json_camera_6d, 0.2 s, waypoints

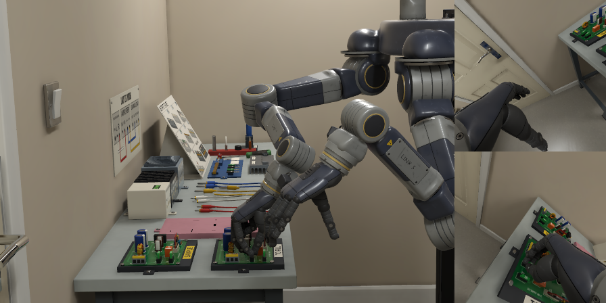R 55 222 1696, 9 98 16, -99 8 7, 0, tips 11 42 122, 23 49 123, 5 55 125, -10 43 56, -22 42 51. L 137 153 1379, 4 99 17, 99 -6 12, 96, tips 15 12 123, 21 -106 124, 4 -106 125, -13 -107 122, -28 -104 102. Base. Camera 1339, -3 -99 -17
{"right": {"position": [0.055, 0.222, 1.696], "rotation": [-0.058, 0.162, -0.985, -0.994, 0.080, 0.072], "gripper": 0.000, "thumb": [0.011, 0.042, 0.122], "index": [0.023, 0.049, 0.123], "middle": [0.005, 0.055, 0.125], "ring": [-0.010, 0.043, 0.056], "little": [-0.022, 0.042, 0.051]}, "left": {"position": [0.137, 0.153, 1.379], "rotation": [-0.126, -0.162, 0.979, 0.991, -0.057, 0.118], "gripper": 0.096, "thumb": [0.015, 0.012, 0.123], "index": [0.021, -0.106, 0.124], "middle": [0.004, -0.106, 0.125], "ring": [-0.013, -0.107, 0.122], "little": [-0.028, -0.104, 0.102]}, "base": [0.000, 0.000, 0.000]}

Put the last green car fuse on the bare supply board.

{"right": {"position": [0.057, 0.223, 1.699], "rotation": [-0.063, 0.167, -0.984, -0.993, 0.084, 0.078], "gripper": 0.000, "thumb": [0.013, 0.046, 0.121], "index": [0.023, 0.049, 0.122], "middle": [0.006, 0.052, 0.123], "ring": [-0.010, 0.043, 0.055], "little": [-0.021, 0.042, 0.051]}, "left": {"position": [0.137, 0.153, 1.379], "rotation": [-0.125, -0.160, 0.979, 0.992, -0.055, 0.118], "gripper": 0.096, "thumb": [0.015, 0.012, 0.123], "index": [0.021, -0.106, 0.124], "middle": [0.004, -0.106, 0.125], "ring": [-0.013, -0.107, 0.122], "little": [-0.028, -0.104, 0.102]}, "base": [0.000, 0.000, 0.000]}
